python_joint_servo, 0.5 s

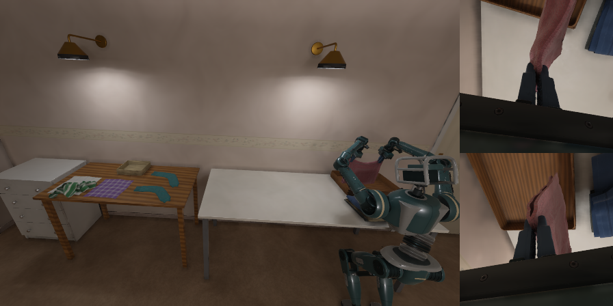R joints 133 22 -103 72 -67 94 -42, 523 -114 1127, 30 0 -95, -95 -1 -30, 5. L joints 122 23 -85 72 100 -104 -39, 525 122 1122, 29 0 -96, -96 -1 -29, 5. Torso joints 260. Base. Camera -975 1116 1790, 92 3 -40, 5 -100 3
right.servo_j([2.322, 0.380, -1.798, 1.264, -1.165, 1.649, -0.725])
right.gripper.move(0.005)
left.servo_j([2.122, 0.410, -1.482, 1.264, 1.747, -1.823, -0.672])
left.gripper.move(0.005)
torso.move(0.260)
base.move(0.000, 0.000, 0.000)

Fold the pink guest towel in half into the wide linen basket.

right.servo_j([2.322, 0.382, -1.798, 1.267, -1.167, 1.646, -0.724])
right.gripper.move(0.000)
left.servo_j([2.123, 0.410, -1.482, 1.267, 1.744, -1.820, -0.672])
left.gripper.move(0.000)
base.move(0.005, -0.021, 0.000)
